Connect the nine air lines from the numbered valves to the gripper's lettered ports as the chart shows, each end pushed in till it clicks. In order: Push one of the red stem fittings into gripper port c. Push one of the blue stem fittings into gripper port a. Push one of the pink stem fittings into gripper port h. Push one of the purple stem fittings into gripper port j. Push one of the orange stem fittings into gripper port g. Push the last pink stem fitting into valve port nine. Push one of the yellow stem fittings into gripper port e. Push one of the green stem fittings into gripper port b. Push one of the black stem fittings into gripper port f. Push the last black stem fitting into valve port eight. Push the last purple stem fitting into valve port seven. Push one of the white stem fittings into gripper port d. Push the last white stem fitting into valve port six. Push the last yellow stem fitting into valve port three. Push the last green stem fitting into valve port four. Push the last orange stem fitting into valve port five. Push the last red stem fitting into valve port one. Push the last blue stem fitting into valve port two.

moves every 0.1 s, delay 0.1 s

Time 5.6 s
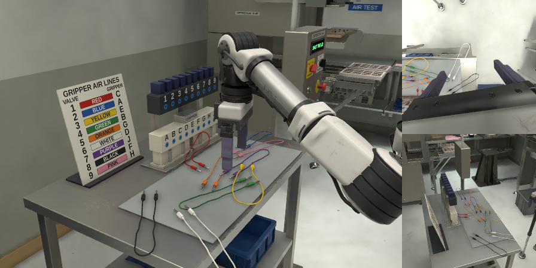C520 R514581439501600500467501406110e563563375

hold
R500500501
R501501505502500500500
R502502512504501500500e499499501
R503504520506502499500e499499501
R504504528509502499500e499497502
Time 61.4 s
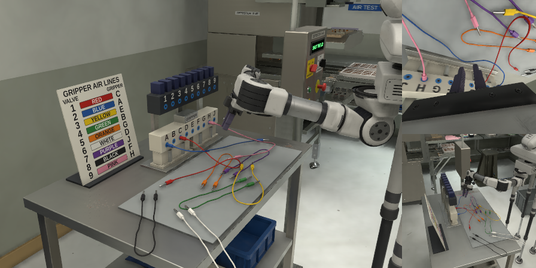C520 R518627606460592494515500401020e534567519

R500512440499463500500e502501470
R500519444499464500500e502505472
R500528451499468500497
R500537462499474500500
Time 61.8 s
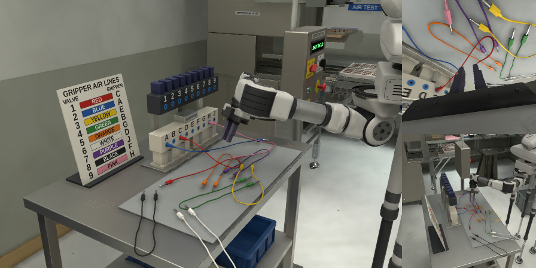C520 R518631582467591475561500421020e535568507

R500539473500481500500
R500535484500487500500
R500525491500492500500e498511498
R500513497
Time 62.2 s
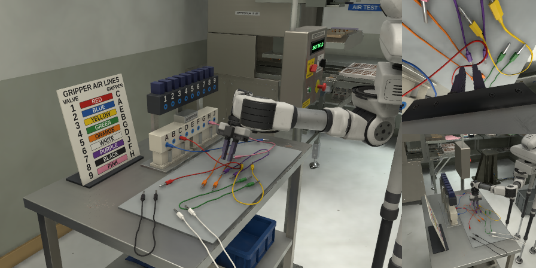C520 R518645570475591466581500441017e534576501

hold
hold
hold
hold
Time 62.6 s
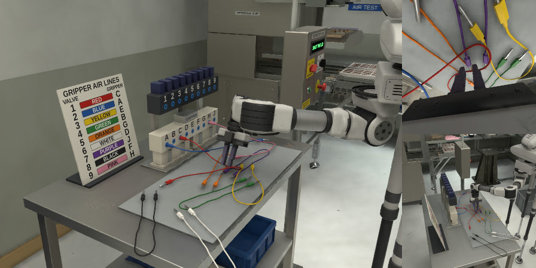C520 R518649569476591465583500444017e534577501

hold
R500501500
R500502500
hold
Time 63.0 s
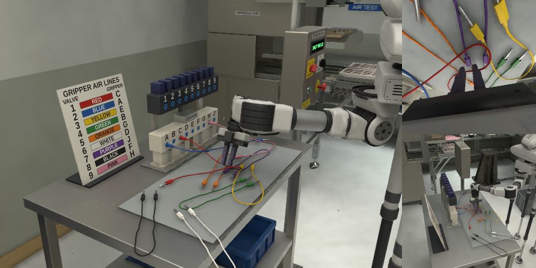C520 R518649569476591465583500444017e534577501

hold
hold
R497490496
R493483491500501499500
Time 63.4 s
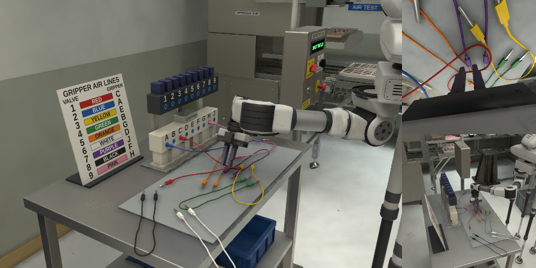C520 R518649569476591465583500444017e534577501

R488486483499502500500
R485499479499503500500
R488513484
R494522493e500508495
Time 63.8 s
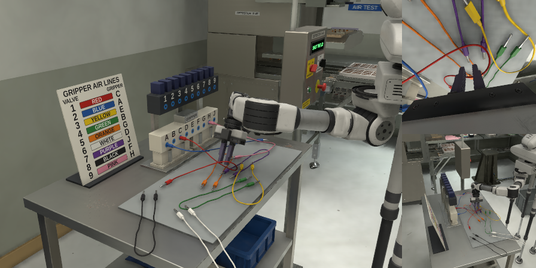C520 R514645563476591465581500442017e536575495

R502522502
R506515509
R510508514
R511503515
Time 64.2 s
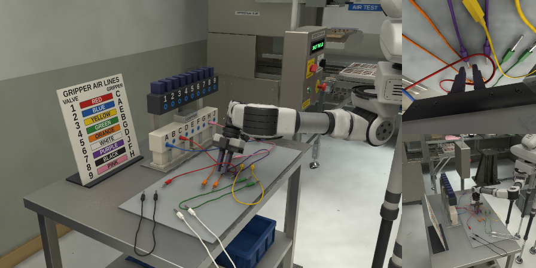C520 R514653563476591465581499441017e535578496

R511502515
R509503513
R506503508
hold
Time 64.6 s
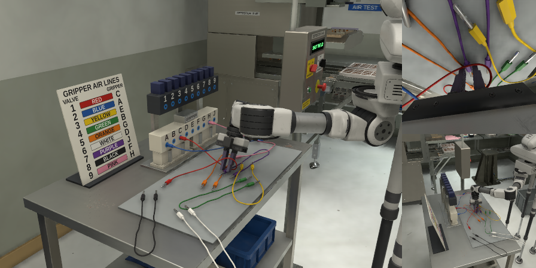C520 R518654569475591465581500441017e534580501

hold
R501501500500500500483
hold
hold
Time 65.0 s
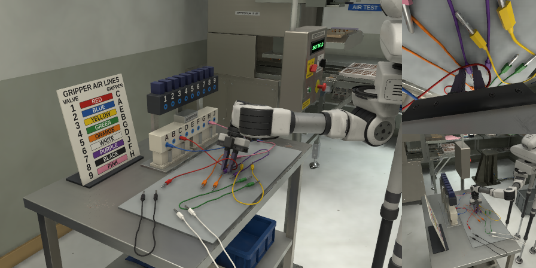C520 R518654569475590465581500442017e534581502

hold
hold
hold
hold
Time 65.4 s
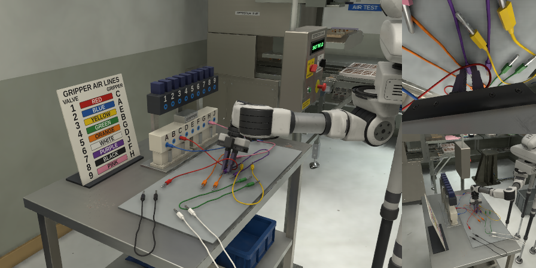C520 R518654570475590465581500442013e534581502

hold
hold
R500500500500500499515
R500498501500500499507
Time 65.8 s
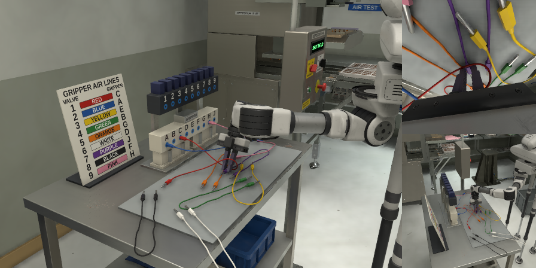C520 R518654570475590465581500442013e534581502

R503487504e500490504
R506473508
R508458508e504467507
R507454503e508458503
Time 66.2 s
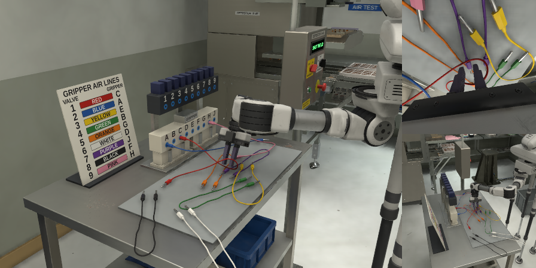C520 R520647572476591465581499442020e534577503

R499460485e511463485
R491475467500500500500e513480467
R485500458e511497461
R483521464e507508469
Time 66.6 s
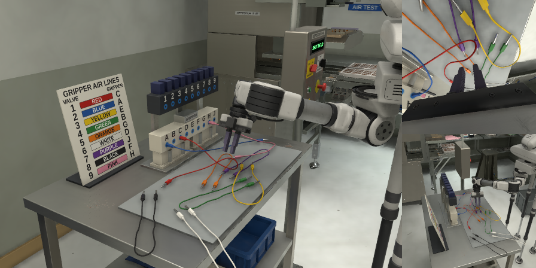C520 R519634564476591466581500442020e538564498

R486538480499500500500
R489543496
R494537512
R498525520
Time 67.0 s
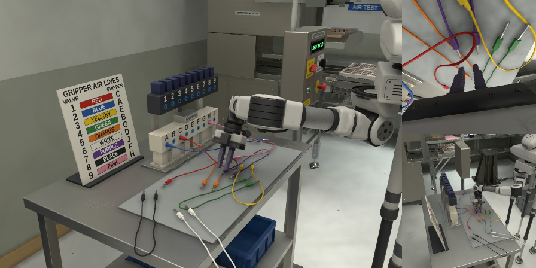C520 R514648557476590465581499442020e538570490

R506513524e492507524
R511505522
R513503520
R512504516
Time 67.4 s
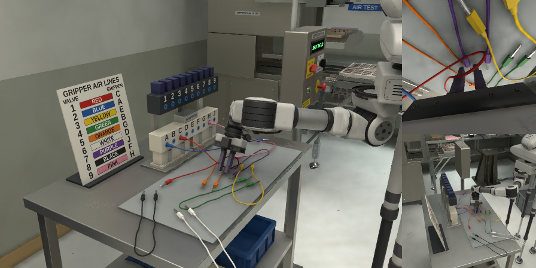C520 R516653566475590465581499442020e535575499

R507504509
hold
hold
R500501501501500500480
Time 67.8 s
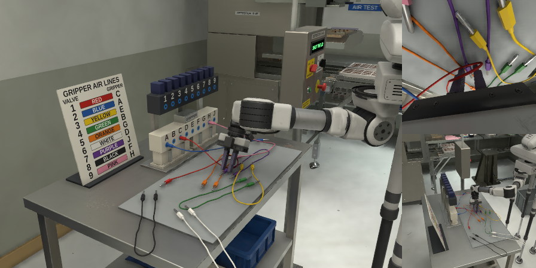C520 R518654569475590465581500442020e534576503

hold
hold
hold
hold
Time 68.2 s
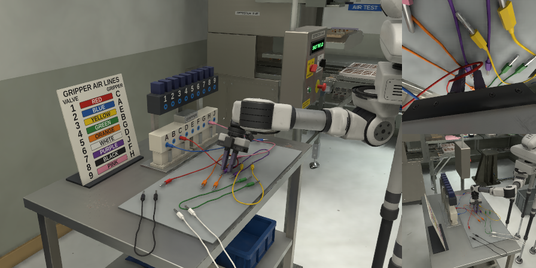C520 R518654570475590465581500442013e534576503

hold
hold
hold
R502489490
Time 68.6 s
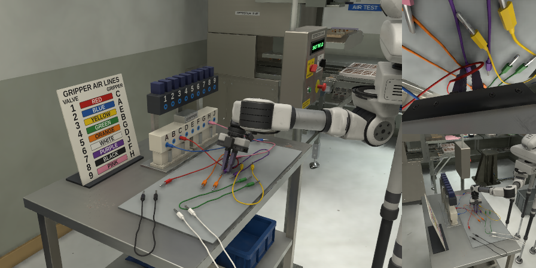C520 R518654570475590466581500442012e534576503

R504479478
R507477459e514480460
R510481446499501500500e521479448
R510474442499508500500e530475440
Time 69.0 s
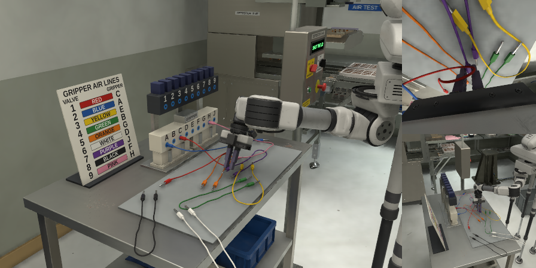C520 R520647559475591466581500441012e537572494

R509463451499517500500e536472442
R507451477499527500500e533470458
R507448506499534500500e523474479
R512458537499536500500
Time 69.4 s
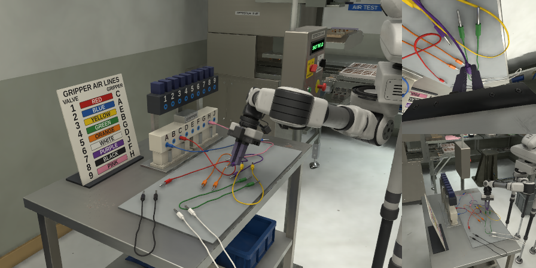C520 R524632544467591474562500422012e550561472

R519474557499534500500e481506527
R525489568500531500500e469515543
R527497570500527500500e470511552
R527500570500525500500e476502558
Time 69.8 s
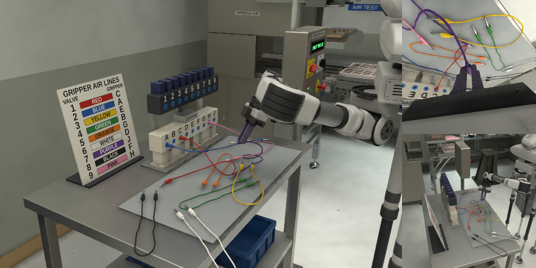C520 R531622566459591490522499402012e546561480

R527500571501524500500e480501560
R526500571501524500500e485502560
R523500572501524500500e489504560
R517500573501523500500e493506559
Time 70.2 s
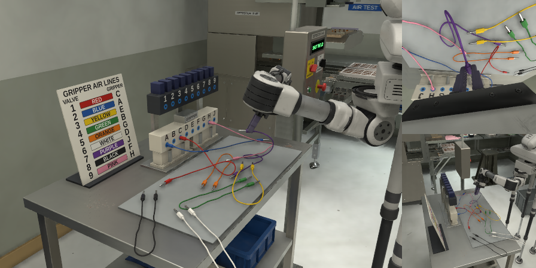C520 R542622594458590504488499401012e537561504

R509500573501522500500e496508555
R495501572501520500500e499510550
R481502569500518500500e500512544
R466503563501514500500e501514537
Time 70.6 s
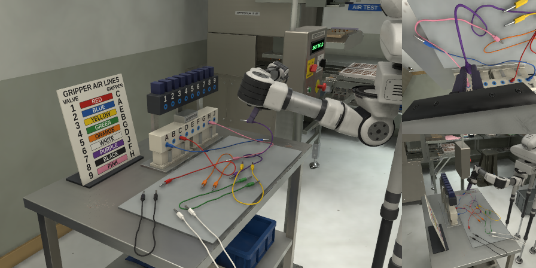C520 R543623623461591516460499408012e536564526

R457506555501510500500e502515532
R456513545501507500500e501518527
R460521535501504501500e502519524
R468524524501502501500
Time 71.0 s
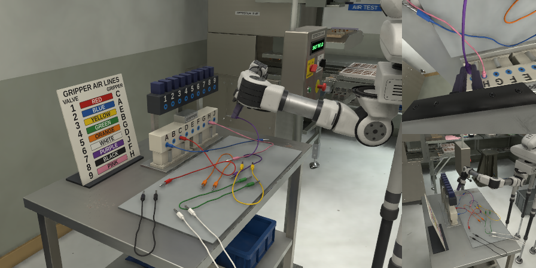C520 R528626644465591521448499415012e536570541

R476522514
R486513506
hold
R499500500
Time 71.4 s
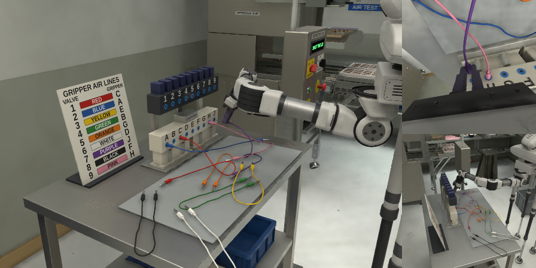C520 R520634650464591522447499415012e537576546

hold
hold
R497500502500500499500
R494500503499500499500
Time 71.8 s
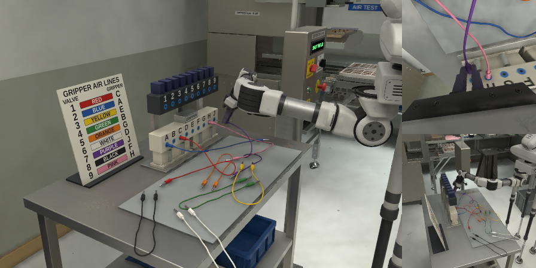C520 R520634650464591522447500415012e537576546

R494500504
R495500503
R495500503
R494499504
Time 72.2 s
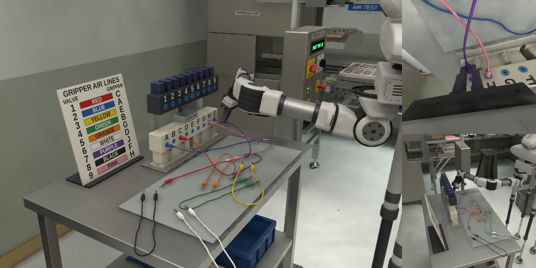C520 R518634651465591521447499415012e537577548

R492500506
R489500506
R487500507
R486500508e502500507
